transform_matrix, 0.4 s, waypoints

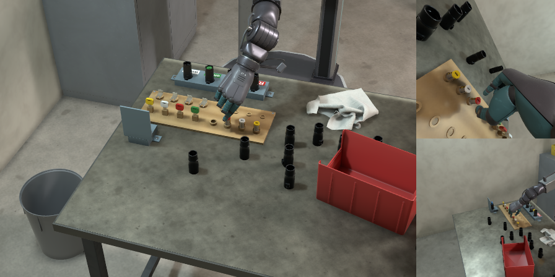R 887 51 51, 0 -38 -93, 100 -1 0, 11, tips 15 26 122, 15 69 123, 6 36 87, -9 31 78, -19 32 70. Base. Camera 2237 465 1192, -71 -25 -66, -31 95 -3
matrix: 0.008 1.000 -0.004 0.887 0.925 -0.009 -0.380 0.051 -0.380 0.000 -0.925 0.051; gripper: 0.011; thumb: 0.015 0.026 0.122; index: 0.015 0.069 0.123; middle: 0.006 0.036 0.087; ring: -0.009 0.031 0.078; little: -0.019 0.032 0.070
base: 0.000 0.000 0.000

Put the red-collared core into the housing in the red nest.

matrix: 0.007 1.000 0.000 0.885 0.926 -0.007 -0.379 0.050 -0.379 0.003 -0.926 0.041; gripper: 0.007; thumb: 0.015 0.030 0.122; index: 0.016 0.064 0.123; middle: 0.006 0.037 0.087; little: -0.018 0.032 0.070
